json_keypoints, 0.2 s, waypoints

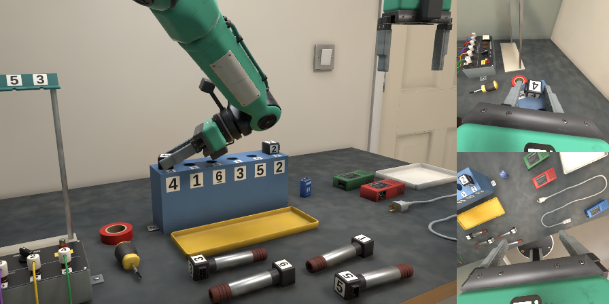R 578 -72 328, 0 0 -100, 0 -100 0, 110. L 703 378 146, 19 85 -49, 98 -22 -1, 47. Camera -44 450 344, 94 -25 -24, -26 -97 -1
{"right": {"points": [577.8, -72.1, 448.2, 577.6, -7.3, 328.1, 577.6, -137.3, 328.3]}, "left": {"points": [680.8, 275.2, 204.8, 735.7, 370.3, 146.0, 670.3, 384.9, 146.7]}}

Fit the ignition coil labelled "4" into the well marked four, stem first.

{"right": {"points": [577.7, -72.1, 448.4, 577.7, -7.3, 328.4, 577.7, -137.3, 328.5]}, "left": {"points": [681.1, 275.1, 206.8, 739.4, 369.4, 147.8, 667.0, 385.5, 148.6]}}
